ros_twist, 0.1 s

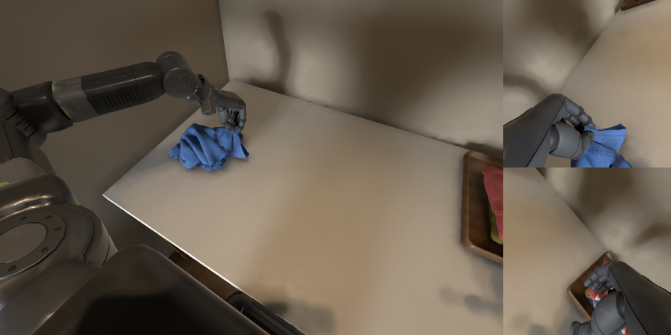R 414 -304 940, 0 0 -100, 94 34 0, 60, tips 15 9 124, 21 84 126, 4 85 125, -12 85 122, -28 87 109. L 457 341 896, 0 0 -100, -90 44 0, 0, tips 15 -46 121, 22 -57 126, 4 -55 124, -13 -52 122, -28 -54 109. Base. Head 32 49. Camera 100 41 1321, 49 35 -80, 52 -85 -5

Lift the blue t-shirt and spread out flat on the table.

right_twist: {linear: {x: 0.000, y: 0.000, z: 0.000}, angular: {x: 0.00, y: 0.00, z: 0.00}}
right_gripper: {position: 0.060}
right_thumb: {thumb_x: 0.000, thumb_y: 0.000, thumb_z: 0.000}
right_index: {index_x: 0.000, index_y: 0.000, index_z: 0.000}
right_middle: {middle_x: 0.000, middle_y: 0.000, middle_z: 0.000}
right_ring: {ring_x: 0.000, ring_y: 0.000, ring_z: 0.000}
right_little: {little_x: 0.000, little_y: 0.000, little_z: 0.000}
left_twist: {linear: {x: -0.011, y: -0.047, z: 0.091}, angular: {x: 0.00, y: 0.00, z: 0.00}}
left_gripper: {position: 0.000}
left_thumb: {thumb_x: 0.000, thumb_y: 0.000, thumb_z: 0.000}
left_index: {index_x: 0.000, index_y: 0.000, index_z: 0.000}
left_middle: {middle_x: 0.000, middle_y: 0.000, middle_z: 0.000}
left_ring: {ring_x: 0.000, ring_y: 0.000, ring_z: 0.000}
left_little: {little_x: 0.000, little_y: 0.000, little_z: 0.000}
cmd_vel: {linear: {x: 0.000, y: 0.000}, angular: {z: 0.00}}
head: {pan: 0.00, tilt: 0.00}
